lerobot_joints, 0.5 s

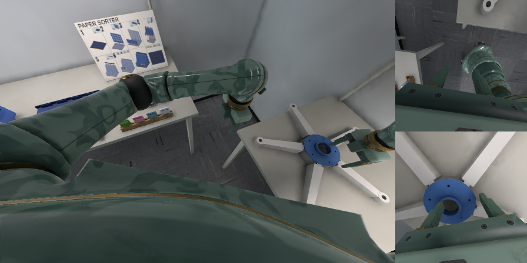R joints 31 74 -44 84 102 -86 107, 391 -534 91, -1 0 -100, -97 -24 1, 84. L joints 69 2 -77 93 110 -128 -113, 390 -55 190, 0 -1 -100, -89 -46 1, 54. Torso joints 381. Base. Camera 116 14 618, 45 9 -89, 19 -98 0
{"right_j1.pos": 31.1, "right_j2.pos": 73.6, "right_j3.pos": -44.1, "right_j4.pos": 84.4, "right_j5.pos": 101.5, "right_j6.pos": -86.0, "right_j7.pos": 107.1, "right_grip.pos": 76, "left_j1.pos": 69.0, "left_j2.pos": 2.2, "left_j3.pos": -76.5, "left_j4.pos": 92.7, "left_j5.pos": 109.6, "left_j6.pos": -127.7, "left_j7.pos": -112.8, "left_grip.pos": 49, "t1.pos": 381.3, "forward.pos": 0.0, "left.pos": 0.0, "turn_left.pos": 0.0}

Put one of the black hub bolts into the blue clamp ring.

{"right_j1.pos": 31.0, "right_j2.pos": 74.0, "right_j3.pos": -44.1, "right_j4.pos": 84.8, "right_j5.pos": 101.6, "right_j6.pos": -85.8, "right_j7.pos": 107.3, "right_grip.pos": 76, "left_j1.pos": 69.0, "left_j2.pos": 2.3, "left_j3.pos": -76.7, "left_j4.pos": 93.0, "left_j5.pos": 109.7, "left_j6.pos": -127.7, "left_j7.pos": -112.5, "left_grip.pos": 49, "t1.pos": 381.4, "forward.pos": -46.6, "left.pos": -50.5, "turn_left.pos": -10.7}
